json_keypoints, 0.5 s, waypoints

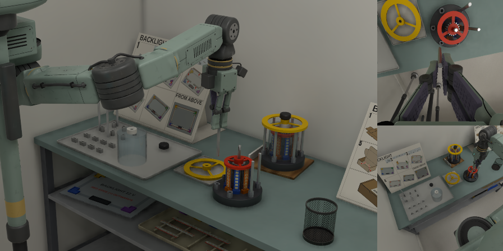R 601 -340 224, -1 1 -100, -23 -97 0, 7. Camera -604 -1301 827, 70 61 -37, 67 -75 2
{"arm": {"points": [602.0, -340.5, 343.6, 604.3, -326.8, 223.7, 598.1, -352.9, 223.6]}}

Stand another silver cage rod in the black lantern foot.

{"arm": {"points": [586.4, -397.9, 344.8, 587.9, -388.4, 224.8, 583.5, -407.9, 224.8]}}
